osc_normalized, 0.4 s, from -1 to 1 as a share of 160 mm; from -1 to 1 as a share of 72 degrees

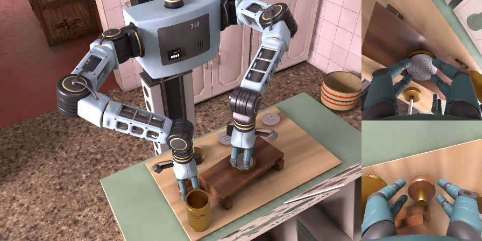R 476 -209 38, -1 0 -100, -98 21 1, 62, tips 19 -39 131, 19 39 131, -19 39 131, -19 -39 131. L 516 -31 100, 1 0 -100, 70 -71 0, 38, tips 19 27 131, 19 -27 131, -19 -27 131, -19 28 131. Base. Camera 1071 -458 882, -69 29 -66, 46 89 -8

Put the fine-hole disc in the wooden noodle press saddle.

[0.000, 0.000, 0.000, 0.000, 0.000, 0.000, -0.11, 0.000, 0.000, 0.000, 0.000, 0.000, 0.000, 0.000, 0.000, 0.000, 0.000, 0.000, 0.000, -0.009, 0.004, 0.001, 0.000, 0.000, 0.000, 0.58, 0.000, 0.000, 0.000, 0.000, 0.000, 0.000, 0.000, 0.000, 0.000, 0.000, 0.000, 0.000, 0.000, 0.000, 0.000]
